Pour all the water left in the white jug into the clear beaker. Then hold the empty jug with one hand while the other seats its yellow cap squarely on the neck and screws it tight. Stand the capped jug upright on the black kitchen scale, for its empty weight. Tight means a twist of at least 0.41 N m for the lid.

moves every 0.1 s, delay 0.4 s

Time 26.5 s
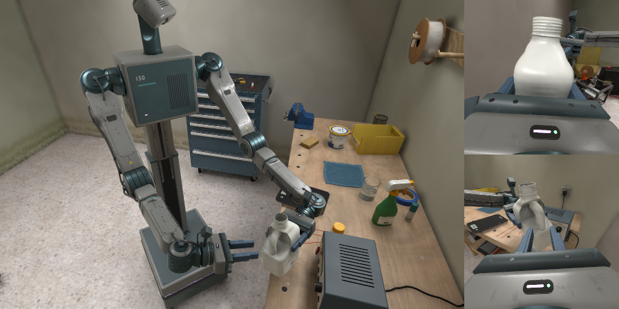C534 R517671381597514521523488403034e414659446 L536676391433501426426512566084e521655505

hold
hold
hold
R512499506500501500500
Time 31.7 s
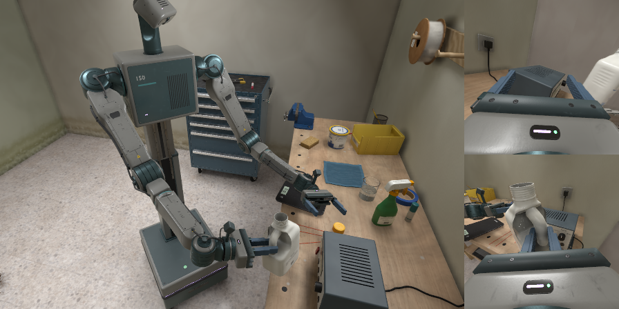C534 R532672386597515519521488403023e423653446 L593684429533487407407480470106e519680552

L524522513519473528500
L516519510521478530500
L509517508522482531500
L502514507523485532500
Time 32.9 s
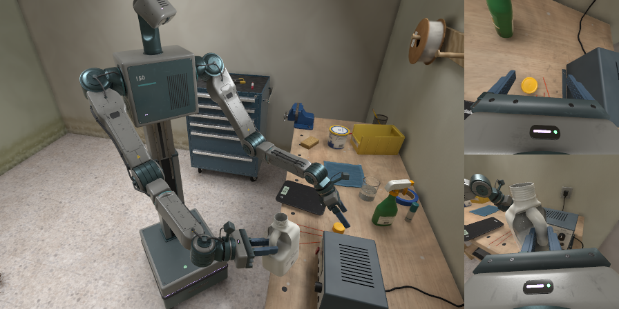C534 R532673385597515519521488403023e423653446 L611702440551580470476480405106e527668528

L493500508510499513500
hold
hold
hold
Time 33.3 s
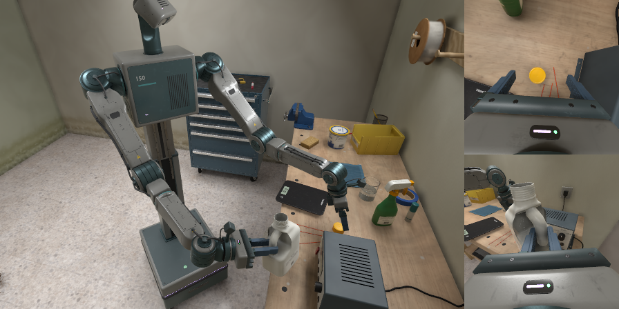C534 R532673385597515519521488403023e423653446 L609705442527596491482496402106e534654516

hold
hold
hold
L499511501500500500493
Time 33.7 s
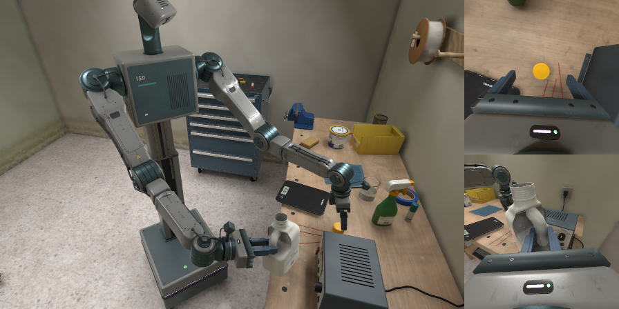C534 R532673386597515519521488403023e423653446 L608705444521598496483500401106e536651514

L499524501
L499534501
L499534500
L499527500500500500493
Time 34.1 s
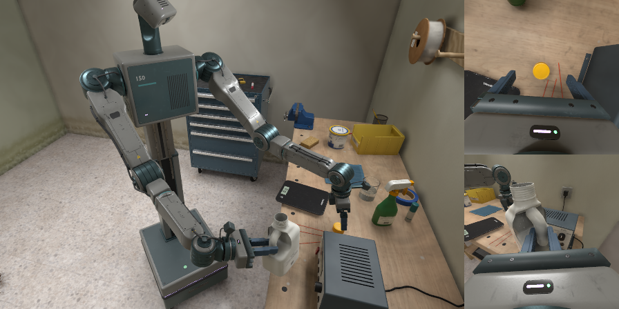C534 R532673386597515519521488403023e423653446 L608707444521598496483500401106e536651514

L498519501
L498510501500500500493
hold
L498499501500500499493
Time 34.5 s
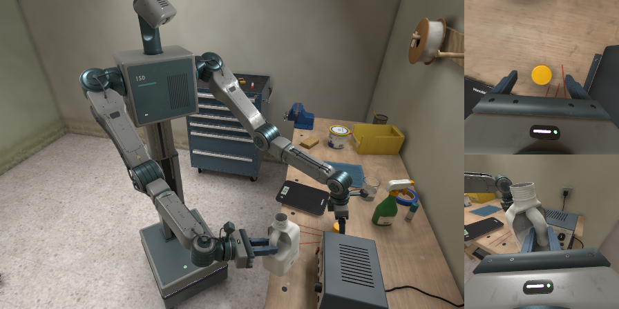C534 R532673385597515519521488403023e423653446 L609717443520598496483500401092e536649511

hold
L497498501500500499493
hold
L498498501500500500495
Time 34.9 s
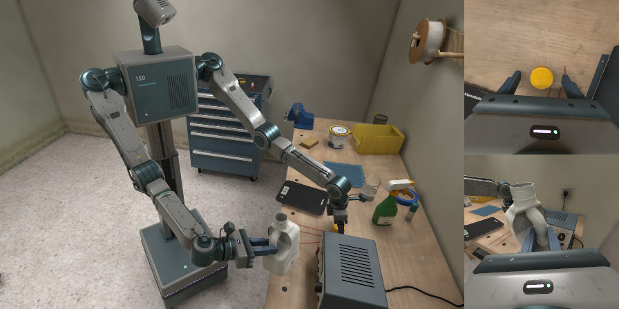C534 R532673386597515519521488403023e423653446 L609720443520598497483500401078e536647510

hold
L498497502
hold
hold
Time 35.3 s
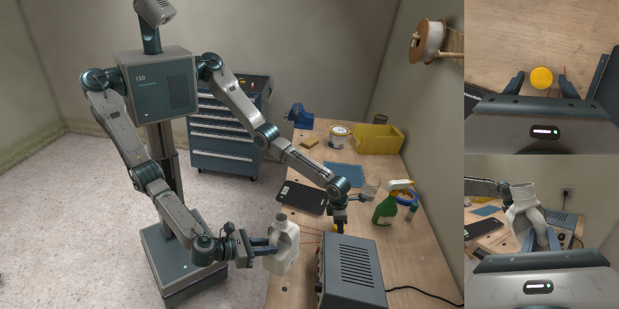C534 R532673385597515519521488403023e423653446 L609720443521598497483500401066e536648510

hold
L498498501500500500493
hold
hold
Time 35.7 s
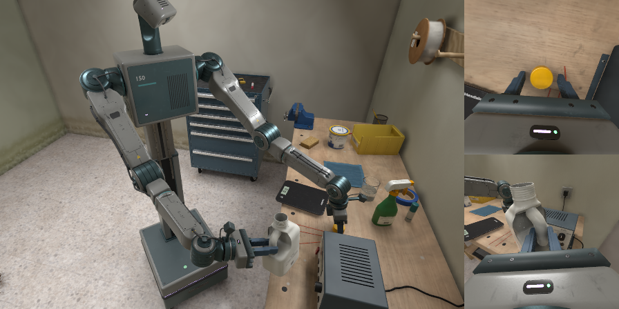C534 R532673385597515519521488403023e423653446 L609720443521598497483500401066e536648510

hold
L498497501500500500493
hold
L498497501500500500493
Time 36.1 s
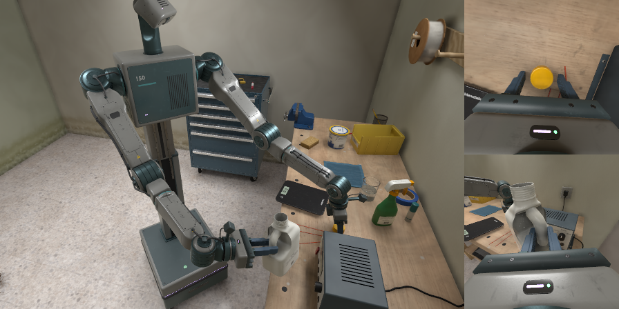C534 R532673385597515519521488403023e423653446 L609720443521598497483500401059e536648510

hold
L498497501500500500493
hold
hold
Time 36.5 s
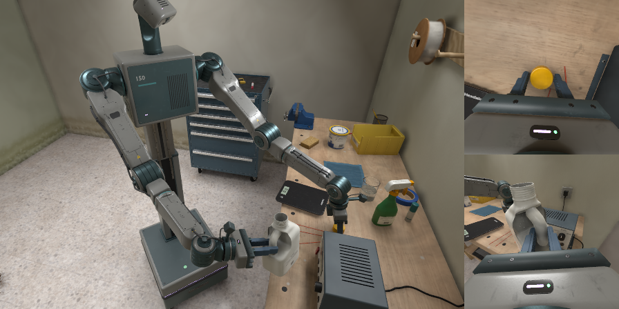C534 R532673385597515519521488403023e423653446 L609720443520598497483500401047e536647510

hold
hold
hold
L497497502
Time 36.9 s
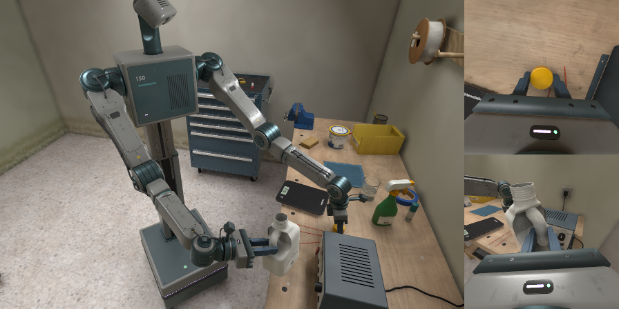C534 R532673385597515519521488403023e423653446 L609720443520598497483500401046e536647510

hold
hold
hold
hold
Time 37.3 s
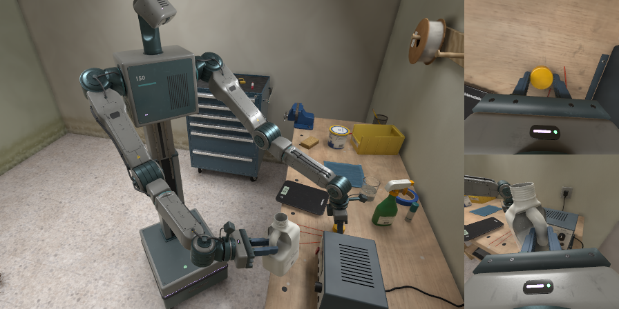C534 R532673385597515519521488403023e423653446 L609720443520598497483500401046e536647510

L496482500499496500500
L493467498497490501500
L485458495493475503500
L478458491490460505500
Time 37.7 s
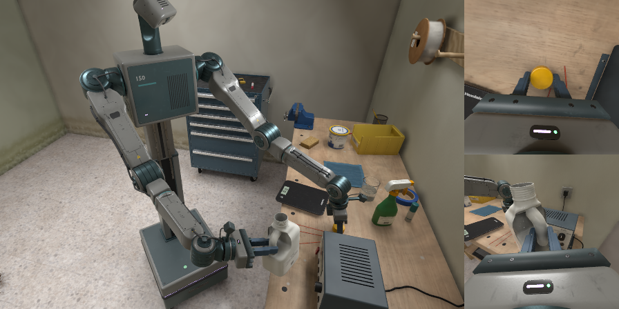C534 R532673385597515519521488403023e423653446 L609720443520598497483500401046e536648510

L472462488487448507500
L469467486486441508500
L467469486486439509500
L466470486487438510500
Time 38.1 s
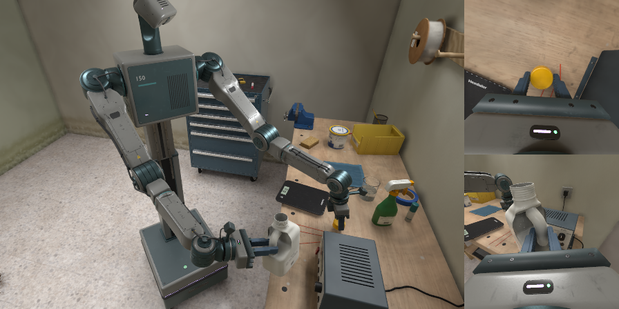C534 R532672386597515519521488403023e423653446 L605708441518598495511493401046e534651513

L466470486487438511500
L466469486488437512500
L466468485488437512500
L465468485489437513500
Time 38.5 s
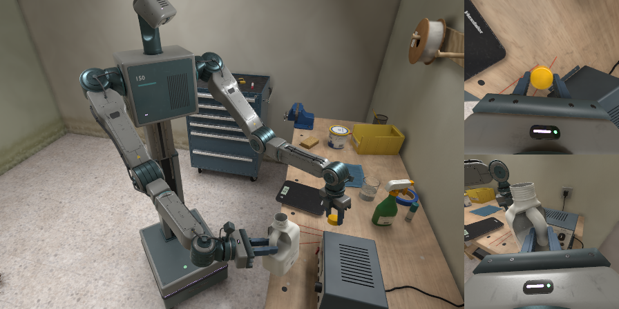C534 R532673385597515519521488403023e423653446 L596700437514599491563484424046e531655513

L466468484489438513500
L466468484489438514500
L465467484489438514500
L465466484490438515500
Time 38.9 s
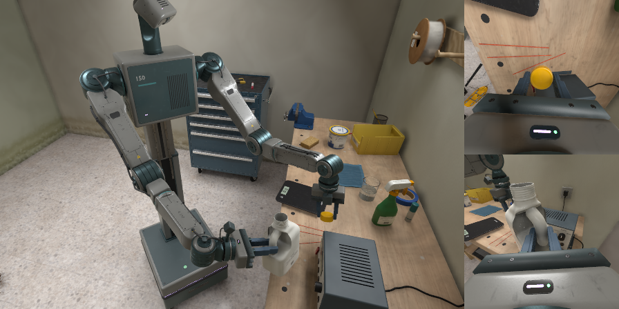C534 R532673386597515519521488403023e423653446 L586691433509599486598488482046e528657512

L465466484490438516500
L465466484490438517500
L464466484490439518500
R498498501 L464466484490439519500
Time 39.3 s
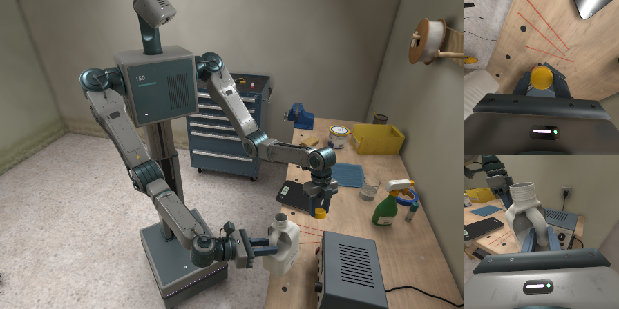C534 R532673385597515519521488403023e423653446 L574680427506598479584507554046e524658510

L463466484491439520500
L463466484491439521500
L463466484491440521500
L463466484491440522500
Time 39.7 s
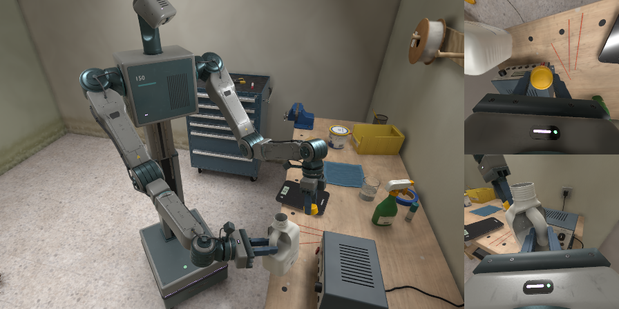C534 R532673385597515519521488403023e423653446 L565671423504596473538524589046e519659507

L463466485491440523500
L463466485491441524500
L464466485491442524500
L466468486492446523500
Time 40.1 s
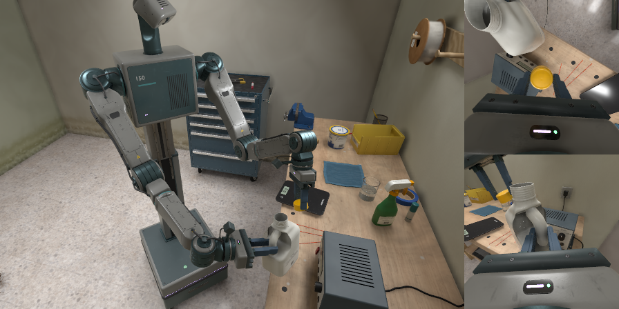C534 R532673385597515519521488403023e423653446 L554661418502594466471534590046e513659503

L474476490494460518500
hold
hold
hold
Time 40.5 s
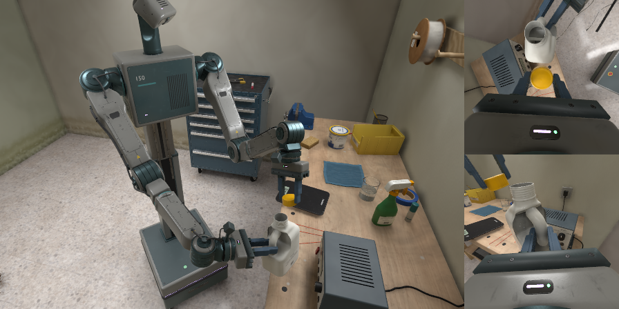C534 R532673385597515519521488403023e423653446 L542650412503591458414523545046e506657497

hold
hold
L492493498498489505500
L487489495496480509500
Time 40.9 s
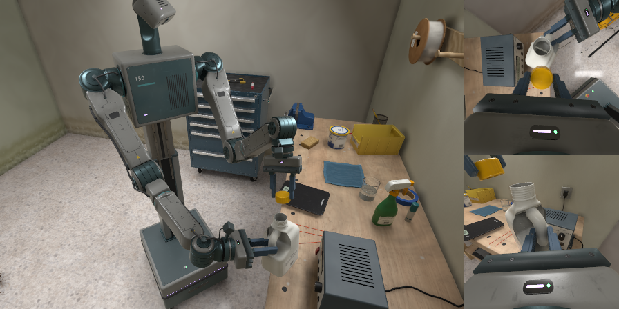C534 R532673385597515519521488403023e423653446 L539648412503590457407518532046e504657496

L486492492496479509500
L490499492497485506500
L495504494
hold
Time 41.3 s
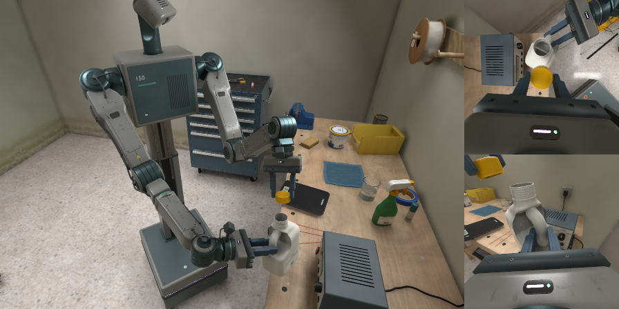C534 R532673385597515519521488403023e423653446 L538647411503590456404515524046e502657495

L499501500500499501500
hold
hold
hold
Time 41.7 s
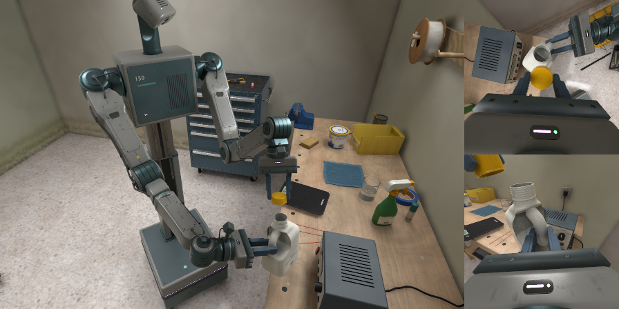C534 R532673385597515519521488403023e423653446 L536647408504589454401510511046e500657494

hold
hold
L500499500
hold
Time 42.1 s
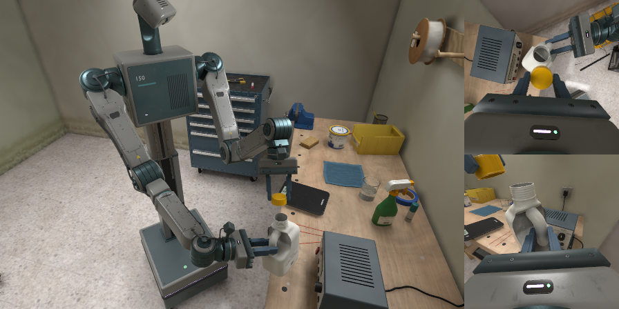C534 R532673385597515519521488403023e423653446 L536648409503589454401509511046e500657494

hold
L500499501
hold
hold
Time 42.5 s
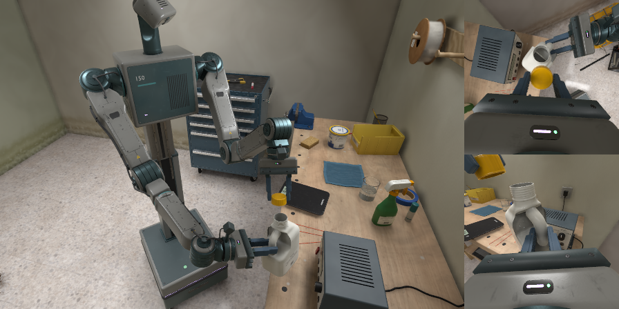C534 R532673385597515519521488403023e423653446 L536648408503589454401509511046e500657494

L499500491
L499502482
L498503474
L498503473
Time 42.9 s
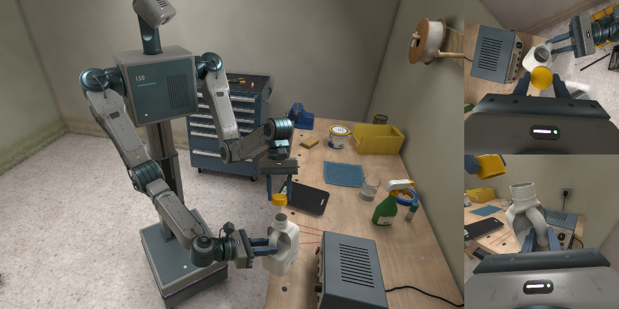C534 R532673385597515519521488403023e423653446 L536648408503589454401509511046e500657494

L498504477
L498503482
L498502487
L498500490
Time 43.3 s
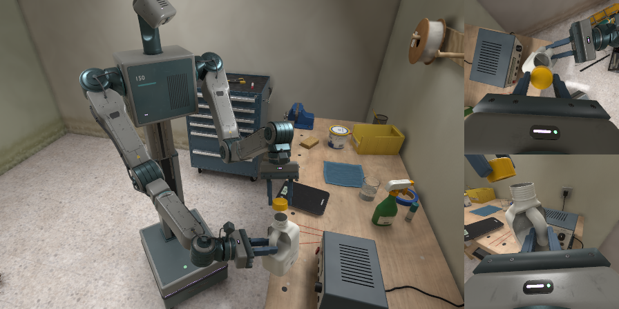C534 R532673385597515519521488403023e423653446 L536649402503589454401509511046e500654491

L498499493
L499498494
L499499496503500499500
L499499498505499499500
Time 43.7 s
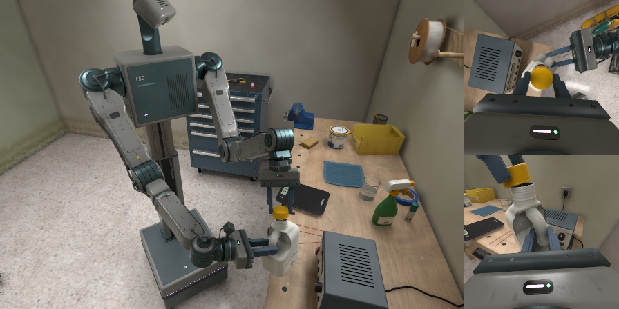C534 R532673385597515519521488403023e423653446 L535650396503589454401509511046e499651489

L499501499508499499500
L499502500510499499500
L499503501511499499500
L499503502510499499500
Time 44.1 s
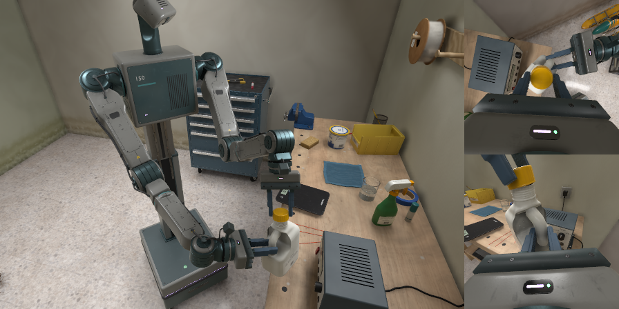C534 R532672385597515519520489403023e423653446 L535650395504590457401510511046e499649487

L499502503
hold
hold
hold
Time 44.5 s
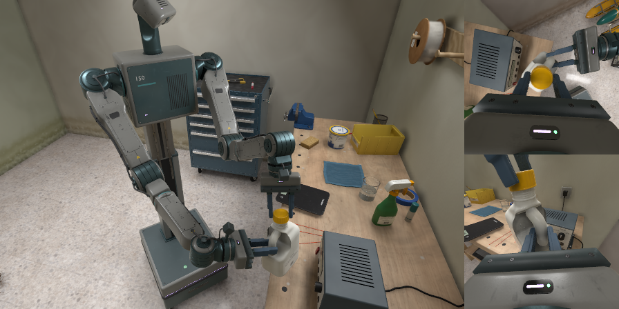C534 R532673385597515519521489403023e423653446 L535652394506594467401510511046e499645484

hold
hold
L500502501
L500505500
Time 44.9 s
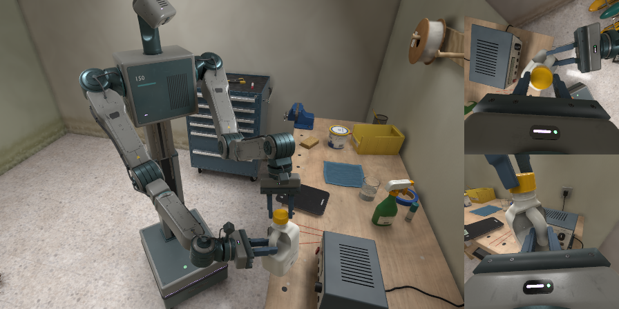C534 R532673385597515519521488403023e423653446 L535652395506595470401510511046e499644484

L500508500
L500508500501502500500
L500506501501512499500
L500504501502525497500
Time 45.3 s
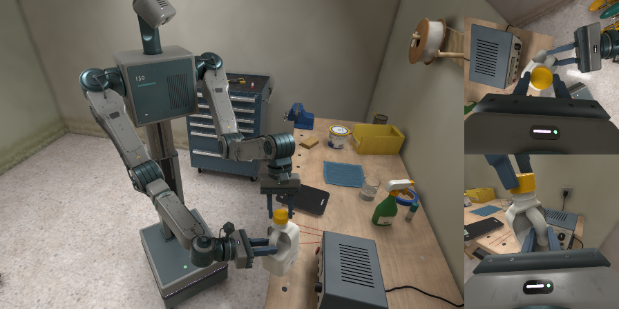C534 R532673385597515519521488403023e423653446 L536653395506595470401510511046e499644484

L499502501504543495500
L499502502505558493500
L499502502506568492500
L499502502507574492500
